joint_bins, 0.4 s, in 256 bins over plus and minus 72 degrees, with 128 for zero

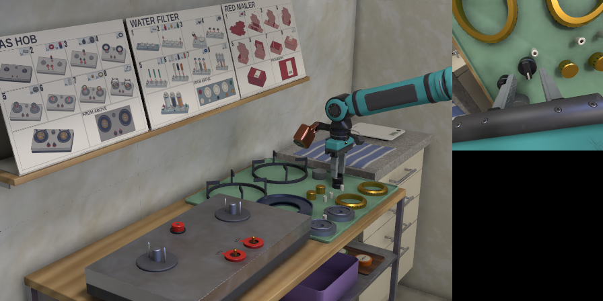R joints 8 4 105 0 70 -2, 680 -89 59, 0 0 -100, 11 99 0, 41. Camera -74 1906 831, 49 -81 -31, -86 -51 0

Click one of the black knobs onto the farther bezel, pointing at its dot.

128 128 128 128 128 128 95
